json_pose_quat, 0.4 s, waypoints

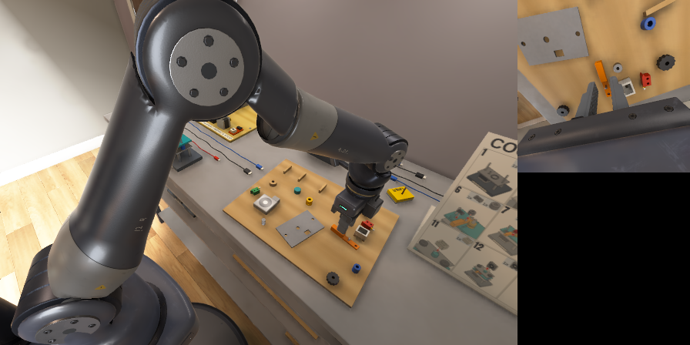R 491 -270 56, 0 0 -100, 97 -23 0, 22. Base. Camera 99 -297 522, 60 44 -67, 59 -81 0
{"arm": {"position": [0.491, -0.270, 0.056], "rotation": [0.002, -0.785, -0.619, 0.000], "gripper": 0.022}, "base": [0.000, 0.000, 0.000]}

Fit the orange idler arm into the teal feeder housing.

{"arm": {"position": [0.490, -0.266, 0.028]}}
